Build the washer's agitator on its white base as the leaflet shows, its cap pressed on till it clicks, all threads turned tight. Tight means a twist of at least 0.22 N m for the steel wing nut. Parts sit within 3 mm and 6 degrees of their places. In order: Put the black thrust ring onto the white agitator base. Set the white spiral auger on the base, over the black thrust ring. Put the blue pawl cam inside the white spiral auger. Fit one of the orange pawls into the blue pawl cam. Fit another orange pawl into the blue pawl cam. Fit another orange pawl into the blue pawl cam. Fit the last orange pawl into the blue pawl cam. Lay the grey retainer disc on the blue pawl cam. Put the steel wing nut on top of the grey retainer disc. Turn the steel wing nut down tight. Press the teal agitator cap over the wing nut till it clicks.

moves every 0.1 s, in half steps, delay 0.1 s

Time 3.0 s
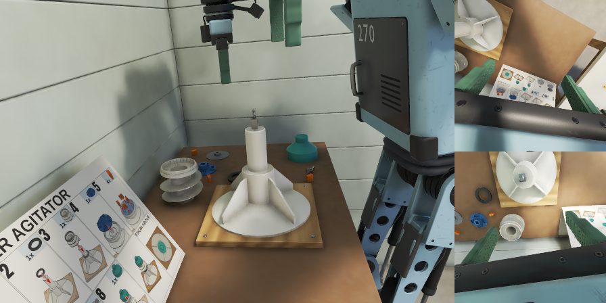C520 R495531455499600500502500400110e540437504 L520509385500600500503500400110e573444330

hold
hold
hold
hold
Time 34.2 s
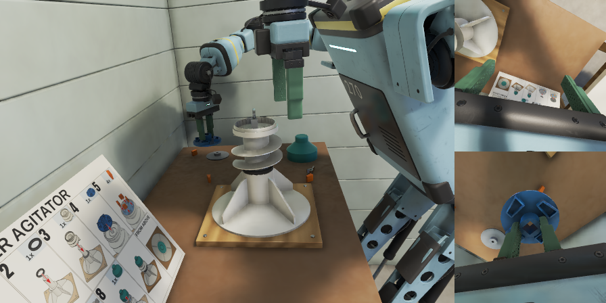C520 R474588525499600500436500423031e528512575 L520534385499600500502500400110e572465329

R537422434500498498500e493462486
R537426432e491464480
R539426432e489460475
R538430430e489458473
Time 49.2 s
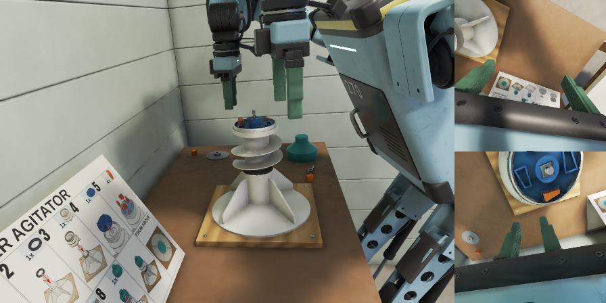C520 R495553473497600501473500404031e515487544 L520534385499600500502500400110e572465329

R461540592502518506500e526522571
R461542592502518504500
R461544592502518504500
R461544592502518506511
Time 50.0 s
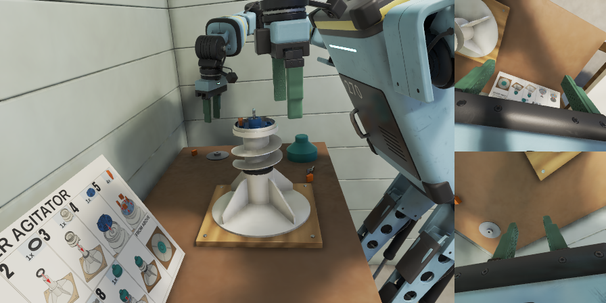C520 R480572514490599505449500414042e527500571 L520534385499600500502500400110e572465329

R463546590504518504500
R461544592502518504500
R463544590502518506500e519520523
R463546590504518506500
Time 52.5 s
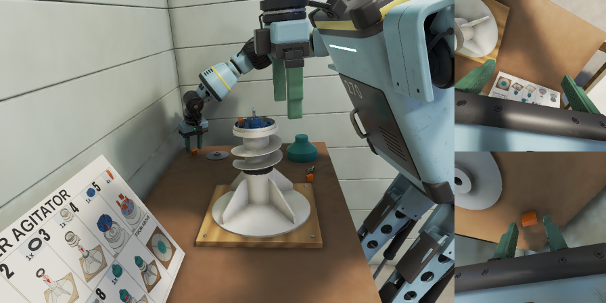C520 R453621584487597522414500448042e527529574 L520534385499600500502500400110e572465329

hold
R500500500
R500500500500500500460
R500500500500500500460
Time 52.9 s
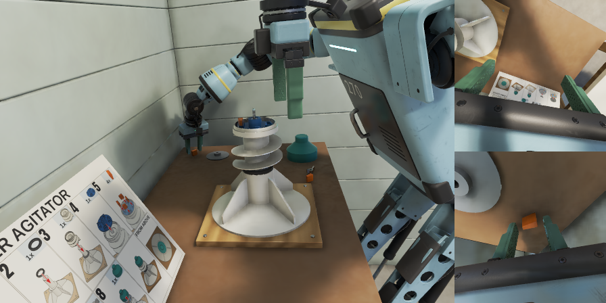C520 R453622584487597522414500448042e527530573 L520534385499600500502500400110e572465329

R500500500500500500466
hold
hold
hold
R500478500500498500500
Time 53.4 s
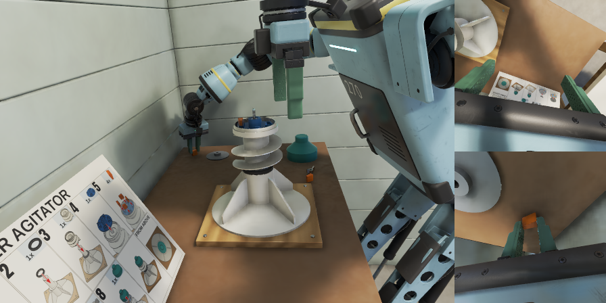C520 R453622584487597522414500448023e527530573 L520534385499600500502500400110e572465329

R500452494500496500500
R503426478500492500500
R506412458500486500500e515444521
R509408441500484500500
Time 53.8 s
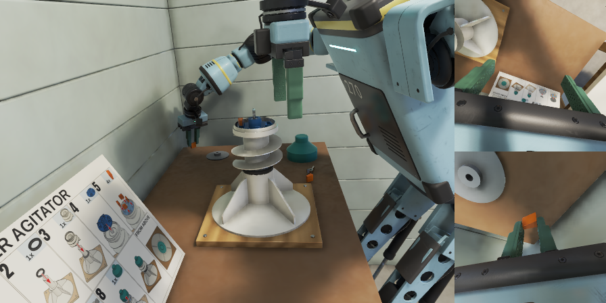C520 R454611581485597521417500444023e529524576 L520534385499600500502500400110e572465329

R515414431500484498500
R518420425500484498500
R520424421500484498500
R522428419500484500500
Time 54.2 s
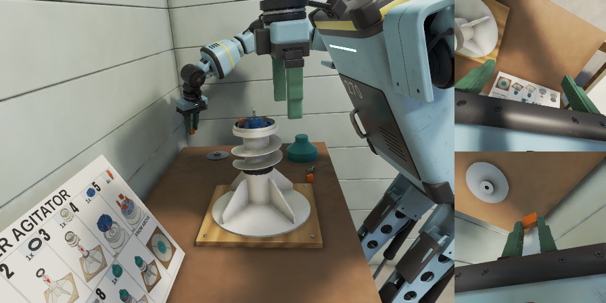C520 R456592565483597520424500435023e533513580 L520534385499600500502500400110e572465329

R524430417500484500500e500462496
R528434414500484498500e497462490
R530436412500484498500e495468488
R532438412500486498500e493470486
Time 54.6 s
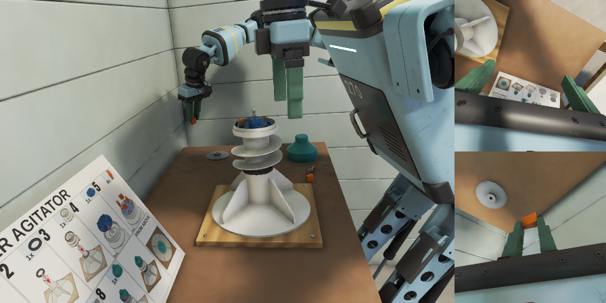C520 R461577547480596518433500426023e534506579 L520534385499600500502500400110e572465329

R536444412500486498500e491468482
R537444410500484500500e491464480
R542450412500484500500e487466475
R543448410500484500500
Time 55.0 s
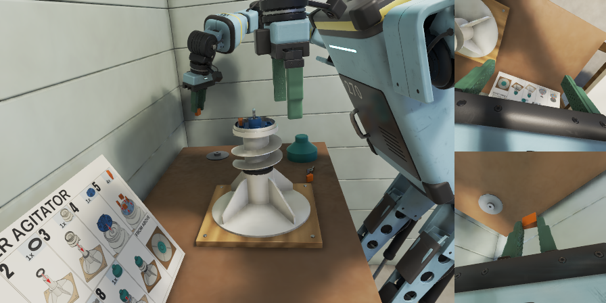C520 R469565528478596516442500419023e532499576 L520534385499600500502500400110e572465329

R545452410498484498500
R548456411498484498500
R552458411500484498500e482464457
R554462411500484500500e481460451
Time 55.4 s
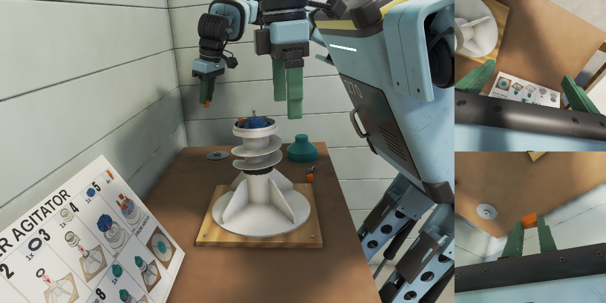C520 R478555508477597512452500412023e528492569 L520534385499600499502499400110e571465329

R555466409500484500500e481462449
R560468411500484498500
R562474413500484498500
R566476413498484500500
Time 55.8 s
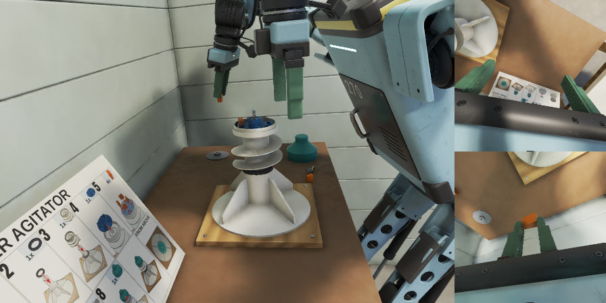C520 R490547488476597510463500407023e524484558 L520534385499600499502499400110e572465329

R568484414498486500500e486468431
R572490414500484498500e488468425
R574498416500484498500e488474421
R574514422500484500500
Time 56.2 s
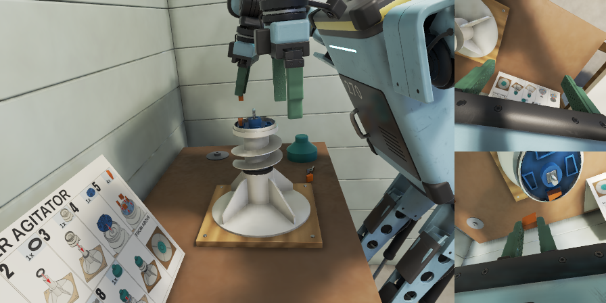C520 R505544469475597507474500404023e520477543 L520534385499600499502499400110e572465329

R571528432500486500500
R550538453498488498500
R529540475498490498500
R512528491
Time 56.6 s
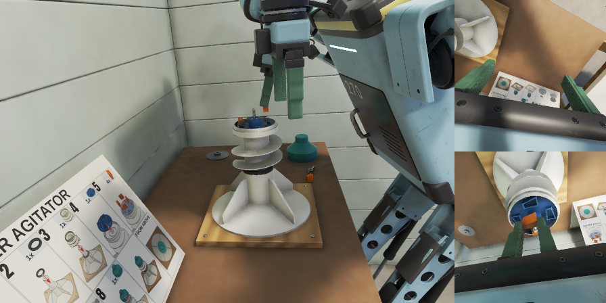C520 R517550456475597504483500401023e517475527 L520534385499600500502500400110e572465329

hold
hold
hold
R498502500
R498506500
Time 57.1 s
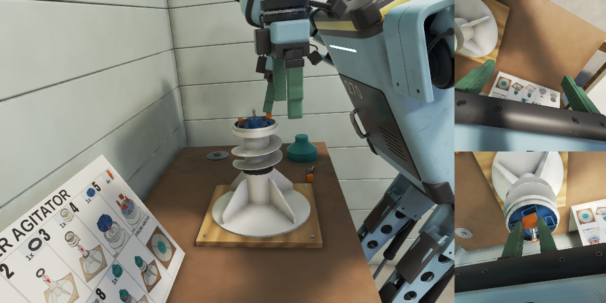C520 R518553455475597504485500401023e516477525 L520534385499600500502500400110e572465329

R498510500
R500512500
R500512500
R500512500
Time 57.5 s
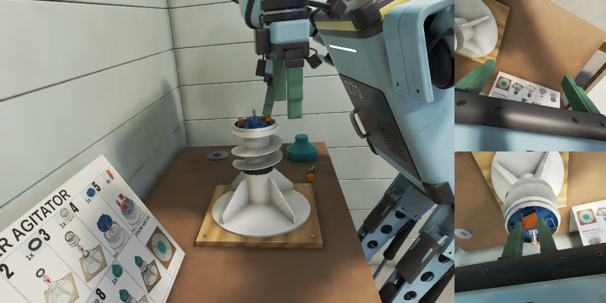C520 R518555455475597504485500401023e515478524 L520534385499600500502500400110e572465329

R500512500
R500512500
R500510500
R500510500e500498498
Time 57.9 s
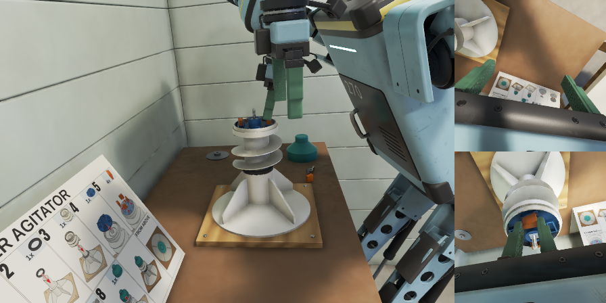C520 R518558455475597504485500401023e514479524 L520534385499600500502500400110e572465329

R500508500
R500504500
hold
hold
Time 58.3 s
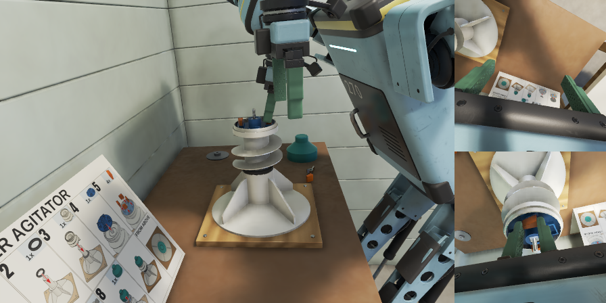C520 R518559455475597504484500401023e514479523 L520534385499600500502500400110e572465329

R500500500500500500510
R500500500500502500508
hold
R500500500500500500500
R500498500
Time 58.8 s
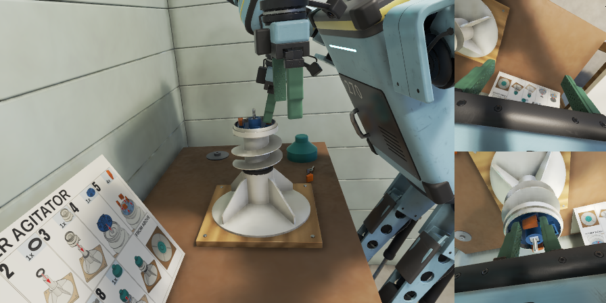C520 R518559455475597504484500401031e514479523 L520534385499600500502500400110e572465329

R500484500
R498468504500500498500
R497462522499500490500
R492462544497500482500
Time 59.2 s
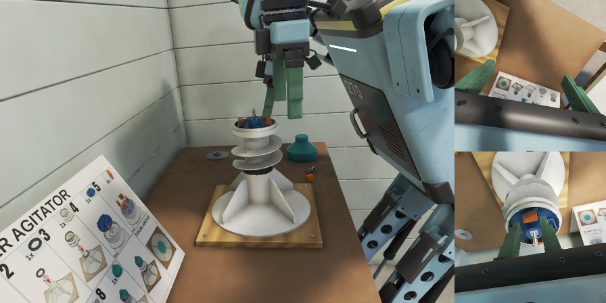C520 R518554456476597504484500401031e515478524 L520534385499600500502500400110e572465329

R487464569497500476500
R486468579497500472500e519522607
R489478567497500476500
R494490546497500482500
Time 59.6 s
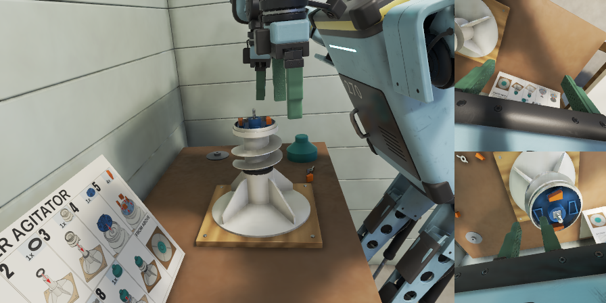C520 R516547471494600500484499401031e518481544 L520534386499600500502500400110e572465329

R497498522499500490500
hold
hold
R500500500
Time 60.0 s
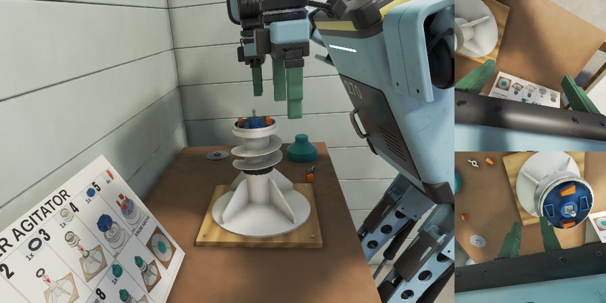C520 R515546475500600500484500401031e520484552 L520534385499600500502500400110e572465329

hold
B497504496
B491511490
B485519483
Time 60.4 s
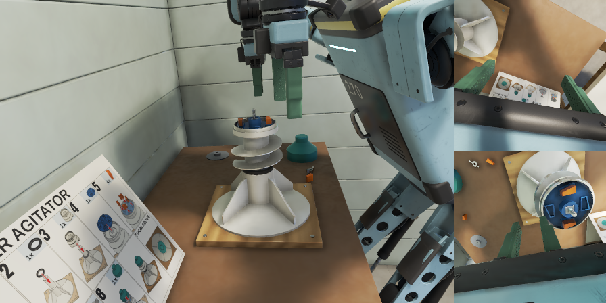C520 R516547475500600500483500401031e521484551 L520534386500600499502499400110e572465329

B481525478
B478530474
B476533472
B475533471
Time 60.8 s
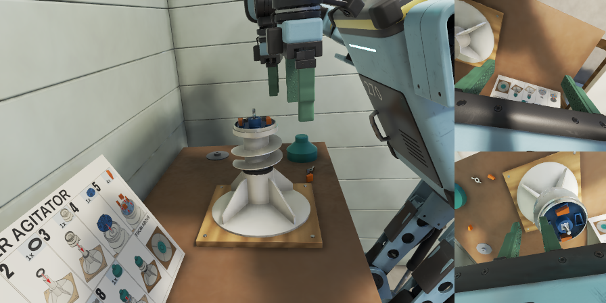C520 R527546470500600500477500403031e535484547 L525534380499600499495499400110e572465321

B476531472
B479527475
B484522481
B490514488
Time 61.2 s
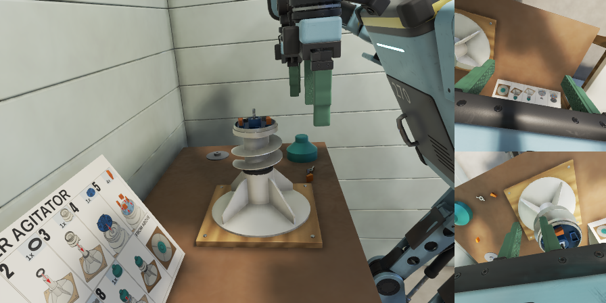C520 R539546462500600500469500405031e553484539 L529534373499600500487500401110e571465311

B495506494
hold
hold
hold
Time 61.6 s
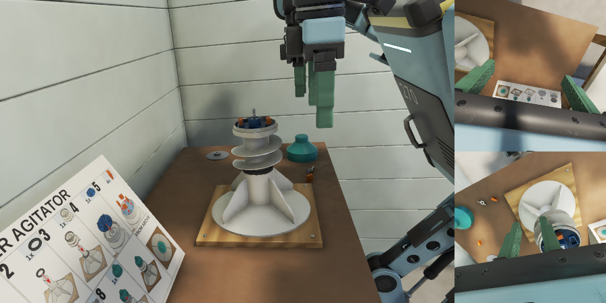C520 R541546462500600500467500405031e558484536 L530534372499600500485500401110e571465308

hold
hold
hold
hold
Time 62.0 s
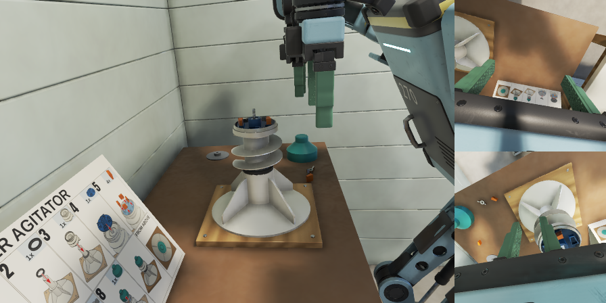C520 R540546461500600500467500405031e558484536 L530534372499600500485500401110e571465308

R495490505500504500500
R489484515500508500500
R479506534500514500500
R471538552500520500500
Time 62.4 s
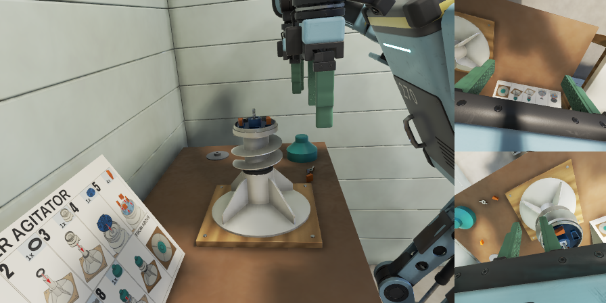C520 R539545464500600500464500407031e559484537 L530534372499600500485500401110e571465308

R473566562500524500500
R480584564500526500500e518544543
R489592562500528500500e520546541
R499592558500528500511e521548540
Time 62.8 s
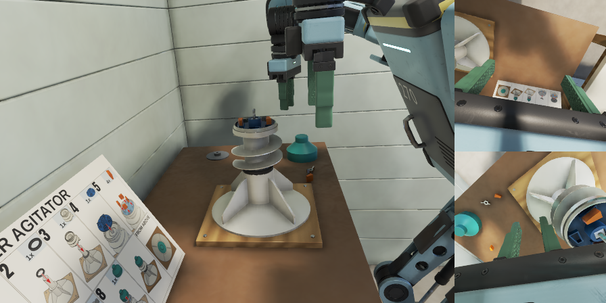C520 R534560477500600500447500415031e563492546 L530534372499600500485500401110e571465308

R509594555500528500500e523550538
R516594554500528502500e524550534
R526596550502528502500e526550535 Le500498500
R533594546500526500500e530550534
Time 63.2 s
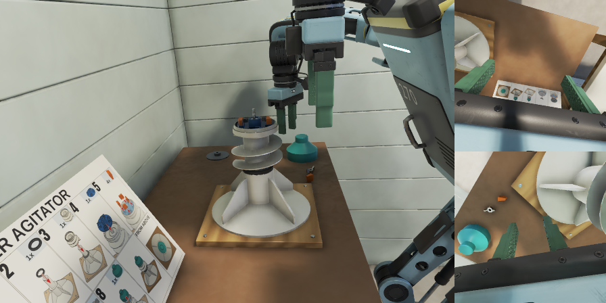C520 R536581489500600500430500428042e568503555 L530534372499600500485500401110e571466308

R540592542500526500500e531552530
R548590538500528500500e533550527
R555588533500528500500e534550525
R557586526500526500500e538564524
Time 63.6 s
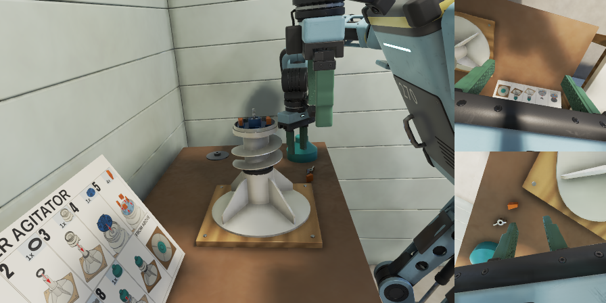C520 R546601498500600500417500444042e575514561 L530534372499600500485500401110e571465308

R545570516500522500500e531556518
R529552510500516500500
R513528505
R502508502500502500500
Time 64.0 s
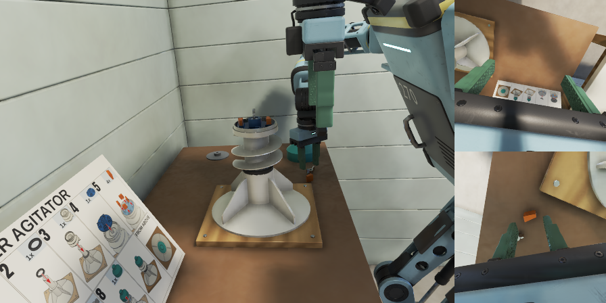C520 R555615501500600500410500457042e581525564 L530534372499600500485500401110e571465308

R500500500
hold
R500502500
R498512500500502500500
R496522501
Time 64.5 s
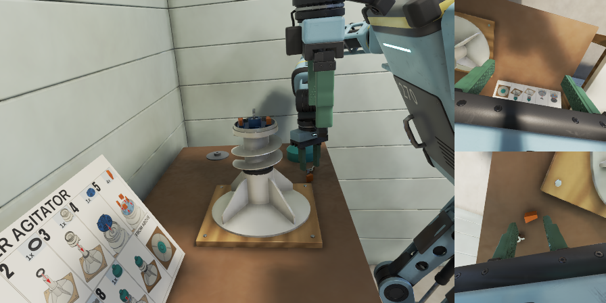C520 R555615501500600500410500457042e581526564 L530534372499600500485500401110e571465308

R498528500500502500500
R500528500
R500524502500502500500
R500520500
